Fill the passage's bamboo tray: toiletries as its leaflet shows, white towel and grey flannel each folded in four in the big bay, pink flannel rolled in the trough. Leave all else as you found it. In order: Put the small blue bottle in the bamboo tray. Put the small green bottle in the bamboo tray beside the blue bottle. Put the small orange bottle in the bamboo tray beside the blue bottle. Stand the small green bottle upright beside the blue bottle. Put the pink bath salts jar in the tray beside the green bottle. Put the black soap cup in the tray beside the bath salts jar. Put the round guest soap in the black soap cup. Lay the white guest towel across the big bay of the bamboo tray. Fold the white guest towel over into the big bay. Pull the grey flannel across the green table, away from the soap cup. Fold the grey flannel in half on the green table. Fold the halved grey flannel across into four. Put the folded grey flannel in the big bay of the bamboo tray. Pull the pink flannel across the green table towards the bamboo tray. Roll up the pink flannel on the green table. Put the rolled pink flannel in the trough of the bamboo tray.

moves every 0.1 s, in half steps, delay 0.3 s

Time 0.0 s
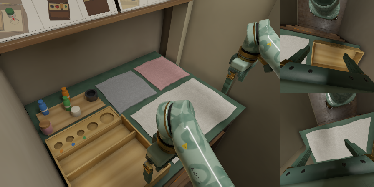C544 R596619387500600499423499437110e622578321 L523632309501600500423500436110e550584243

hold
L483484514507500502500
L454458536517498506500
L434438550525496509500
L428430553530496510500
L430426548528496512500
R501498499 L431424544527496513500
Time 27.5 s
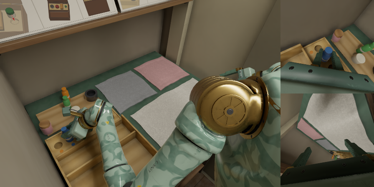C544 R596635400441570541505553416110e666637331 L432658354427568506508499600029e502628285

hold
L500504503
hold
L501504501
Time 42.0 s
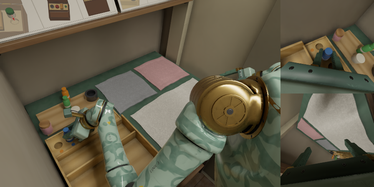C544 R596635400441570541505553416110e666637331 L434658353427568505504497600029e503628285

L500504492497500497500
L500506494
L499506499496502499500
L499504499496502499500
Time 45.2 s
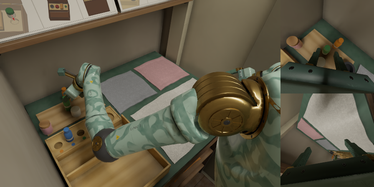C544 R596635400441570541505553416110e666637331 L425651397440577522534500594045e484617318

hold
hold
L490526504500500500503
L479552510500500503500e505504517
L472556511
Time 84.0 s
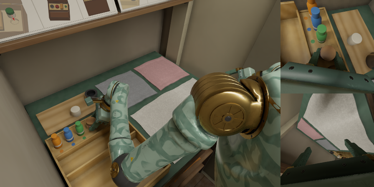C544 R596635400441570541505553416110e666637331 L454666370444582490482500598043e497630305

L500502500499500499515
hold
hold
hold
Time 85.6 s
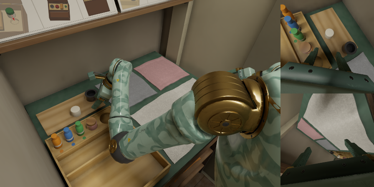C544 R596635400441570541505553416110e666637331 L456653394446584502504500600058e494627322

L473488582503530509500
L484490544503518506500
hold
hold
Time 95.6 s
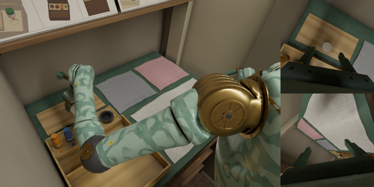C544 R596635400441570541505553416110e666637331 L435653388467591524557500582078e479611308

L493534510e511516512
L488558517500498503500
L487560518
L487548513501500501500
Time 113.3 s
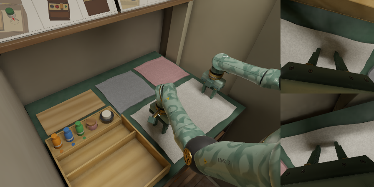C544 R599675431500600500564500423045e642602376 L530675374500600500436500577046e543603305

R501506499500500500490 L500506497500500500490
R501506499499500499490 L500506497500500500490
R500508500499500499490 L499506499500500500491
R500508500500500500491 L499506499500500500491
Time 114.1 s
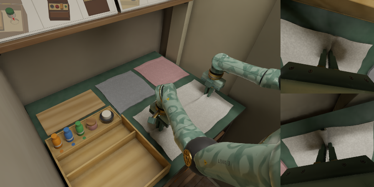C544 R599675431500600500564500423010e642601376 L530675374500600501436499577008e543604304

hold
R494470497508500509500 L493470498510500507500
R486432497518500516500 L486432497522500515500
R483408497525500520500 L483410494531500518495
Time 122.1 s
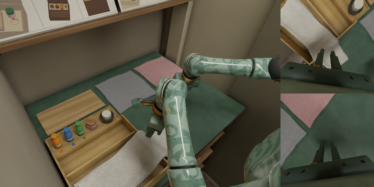C544 R556656420493595532599504510021e628592382 L517644348482598506532500595022e535613276

R504496521506490500500 L578546549498546480500
L563554539499538493500
R500500497 L546564528501528510500
L524568513504514524500
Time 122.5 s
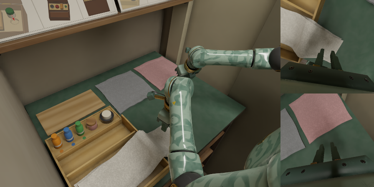C544 R559654440487590543594497535021e630586389 L535653360498600506564496576022e534610284

L508564503507504530500
L500538497505500520500
hold
L499502499
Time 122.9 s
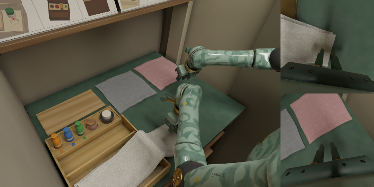C544 R559655440486589543593497535021e631586389 L543666365490599507577503564022e536609290

hold
L501506499501500501530
L503518500
L504528501
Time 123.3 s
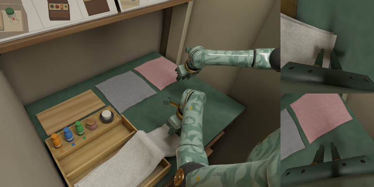C544 R559655440486589543593497535021e631586389 L543669365484598509576507564022e537610290

L503522503
L503512500
L503506500
L501506499
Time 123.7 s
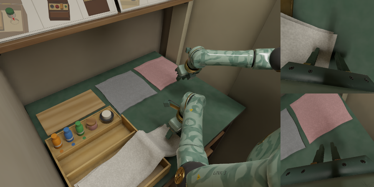C544 R559655440486589543593497535021e631586389 L543673365484598509576507564052e537609290

hold
hold
L486504486499498499460
L472504474499498499460
L475504477500500500460
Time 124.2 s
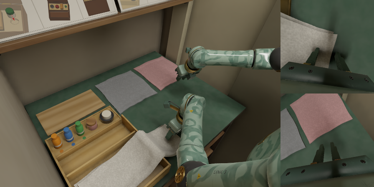C544 R559655439486589543593497535021e631586389 L543674366483598509576507564052e537609291

L493506493501500499492
hold
hold
L499506496501500499495
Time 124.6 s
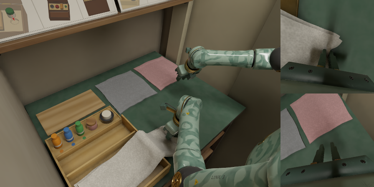C544 R559654439486589543593497535021e631586389 L540674362483598509576507564008e535610288

hold
hold
hold
L493480493497504525500
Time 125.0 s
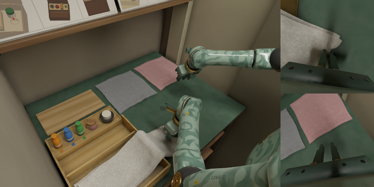C544 R559655439486589543594497535021e631586389 L539674362483598509576507565007e535610287

L487452487495510549500
L485434487496512562500
L482428487496512562500
L478430483495510552500
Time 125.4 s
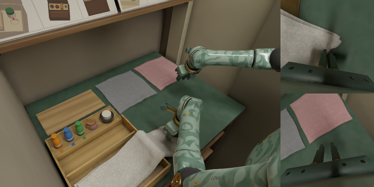C544 R559655440486589543594497535021e631586389 L539672362477597509576512564007e535610287

L469432474495506538500
L455440462496498510500
L443446452496492484500
L434450447498490472500
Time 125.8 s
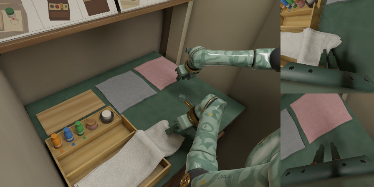C544 R559655440486589543593497535021e631586389 L535659359442581510570544556007e540612286

L433452445499490470500
L433456445496490470500
L432460444496490470500
L427472442498490472500
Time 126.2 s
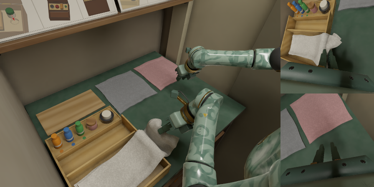C544 R559655440486589543593497535021e631586389 L524647350446584507571541558007e537613277

L425486439498492474500
L425504436496494476500
L425516439496496479500
L426522441498496480500
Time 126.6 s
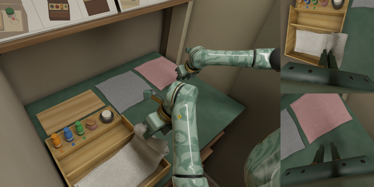C544 R559655440486589543593497535021e631586389 L510639338465594503574526562006e536614270

L429526441496496482500e458482457
L436534445493498490500e468486467
L446544452487498501500e476488476
L455550460480498511500
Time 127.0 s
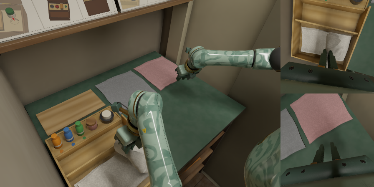C544 R559655440486589543593497535021e631586389 L494642326481598500575515564006e528611262

L462552467477498519500
L467552471476498524500
L468554473476498524500
L469554474476500524500
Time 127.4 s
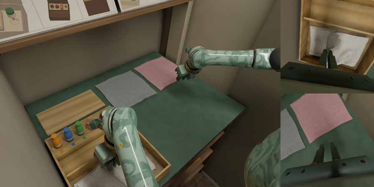C544 R559654440486589543594497535021e631586389 L482651315483598490575520564006e522609257

L472552474477500522500
L482532484486500514500
hold
L500498500500500503500
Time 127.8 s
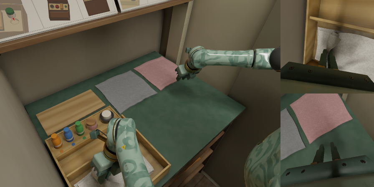C544 R559655440486589543593497535021e631586389 L475663309468591472569542559006e519607258

hold
hold
L500500500500500500524
hold
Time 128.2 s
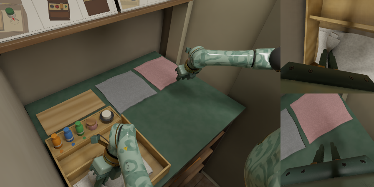C544 R559655440486589543593497535021e631586389 L473667307463587467566550556006e519607259

hold
L503500500
L503484500497500503500
L503456500493498504500
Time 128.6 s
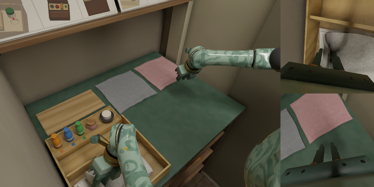C544 R559655440486589543593497535021e631586389 L473667307463587467566550556030e519607259

L505438514497498503500
L513438540507500502500
L520450564517504500500
L524460582526506498500
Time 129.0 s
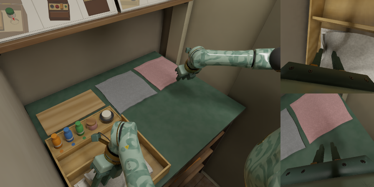C544 R559655439486589543593497535021e631586389 L473663307461585465565552555030e520608260

L528466592531508498500
L528468595534510498500
L529468594534510498500
L531468595534510498500e502498531
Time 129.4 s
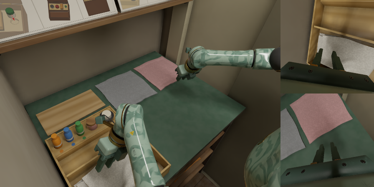C544 R559655440486589543594497535021e631586389 L477652320461589476566546559030e522609265

L531468595533510496500e502498531
L531466595534510498500e498496530
L524472574527508499500e498494521
L512486536
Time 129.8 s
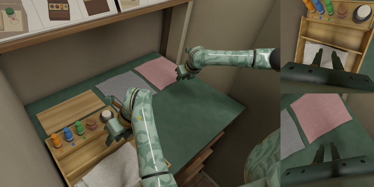C544 R559655439486589543594497535021e631586389 L483645340461592500571529564030e522608271

L503496509504502499500
hold
hold
B502501504
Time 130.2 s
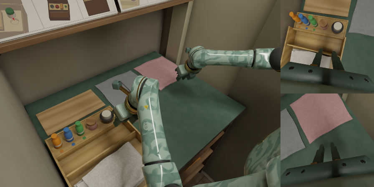C544 R559655440486589543594497535021e631586389 L488640355463591518575518564030e522607276

B507506514
B513511526
B516514533
B516514534
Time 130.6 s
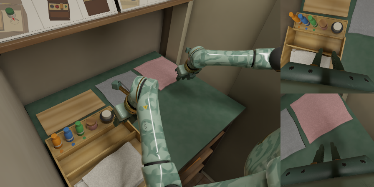C544 R558655439486589543593497536021e630586389 L487640354463591519575517564030e521607276

B513511527
B507505514
hold
hold
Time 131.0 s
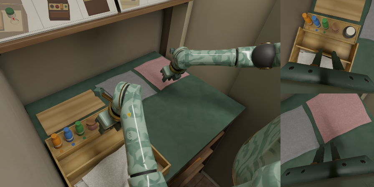C544 R537655436483589541590497544021e614586392 L473640345462591515569517571030e515607270

hold
hold
hold
hold
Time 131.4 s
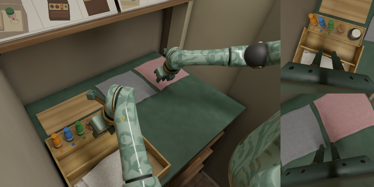C544 R532655435481589541589497546021e609586393 L471640343462591514567517572030e514607268

hold
R500498500 L500498500
R500496500e506510506 L500498500e501512504
Re510522513 Le501524507
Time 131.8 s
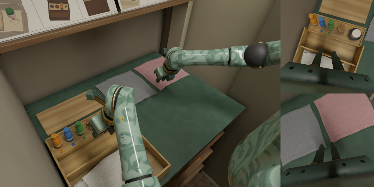C544 R532655435481589541589497546021e609586393 L471640343462591514567517572030e514607268

Re512530516 L501498499e501534510
Re510530516 Le501536513
Re510532516 Le503538517
Re508534517 Le502540520
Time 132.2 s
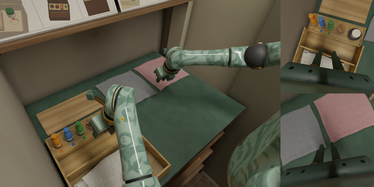C544 R532654435482589541589497546021e611588394 L471640343462591515567517572030e514610269

Re507532516 Le504538521
R500500500e504528513 L500500500e505534520
Re503522509 Le504526516
R501502499
